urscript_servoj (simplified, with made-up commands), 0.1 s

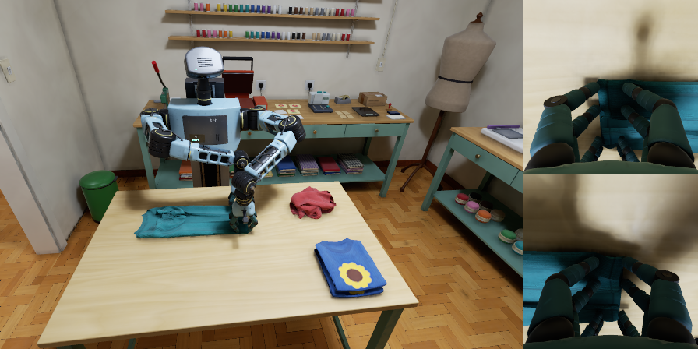R joints 94 -12 -105 82 91 -75 5, 371 141 21, 9 0 -100, 1 100 0, 30, tips 19 -23 131, 19 23 131, -19 23 131, -19 -23 132. L joints 104 29 -121 88 108 -70 141, 493 139 21, -9 0 -100, -1 -100 0, 30, tips 18 23 131, 19 -23 131, -19 -23 131, -19 23 131. Torso joints 619. Base. Camera 1333 63 788, -84 14 -53, 14 99 4
right: servoj([1.6424, -0.2020, -1.8333, 1.4375, 1.5808, -1.3136, 0.0795])
right: rq_move(186)
right: set_thumb([0.019, -0.023, 0.131])
right: set_index([0.019, 0.023, 0.131])
right: set_middle([-0.019, 0.023, 0.131])
right: set_ring([-0.019, -0.023, 0.132])
left: servoj([1.8162, 0.5073, -2.1063, 1.5409, 1.8892, -1.2232, 2.4550])
left: rq_move(187)
left: set_thumb([0.018, 0.023, 0.131])
left: set_index([0.019, -0.023, 0.131])
left: set_middle([-0.019, -0.023, 0.131])
left: set_ring([-0.019, 0.023, 0.131])
set_torso([0.619])
set_base([0.000, 0.000, 0.0000])

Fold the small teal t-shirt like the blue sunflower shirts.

right: servoj([1.6305, -0.2058, -1.8425, 1.4238, 1.5728, -1.3052, 0.0729])
left: servoj([1.8007, 0.5041, -2.1073, 1.5267, 1.8903, -1.2192, 2.4451])
left: set_thumb([0.018, 0.024, 0.131])
set_base([0.000, 0.000, -0.0001])
